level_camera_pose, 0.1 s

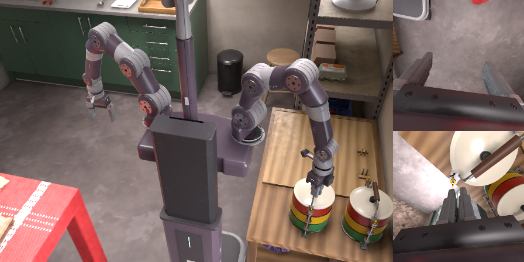R 391 1128 895, 1 100 -1, 77 0 63, 9. L -507 1129 1394, 0 100 0, -96 0 28, 94. Base. Camera 1396, -3 67 75, 100 5 0
R598782474501600499577500563009 L373782599500600500404500528094 B500500500

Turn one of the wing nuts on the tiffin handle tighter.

R602779487501600499555500583010
